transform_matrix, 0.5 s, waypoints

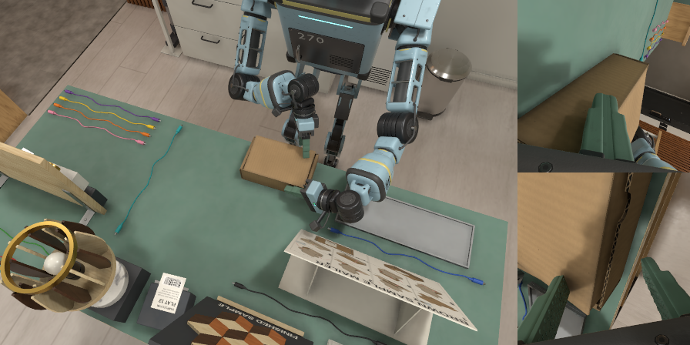R 457 50 941, 41 20 -89, -79 -41 -45, 70. L 610 54 923, -13 -90 -41, -6 -41 91, 0. Base. Camera 1051 191 1913, -41 -22 -88, -38 92 -6
right matrix: 0.457 -0.791 0.406 0.457 -0.890 -0.409 0.204 0.050 0.005 -0.455 -0.891 0.941; gripper: 0.070
left matrix: 0.989 -0.065 -0.131 0.610 -0.146 -0.408 -0.901 0.054 0.005 0.911 -0.413 0.923; gripper: 0.000
base: 0.000 0.000 0.000

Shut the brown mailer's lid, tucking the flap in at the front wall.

right matrix: 0.457 -0.793 0.404 0.457 -0.890 -0.410 0.202 0.050 0.005 -0.452 -0.892 0.927
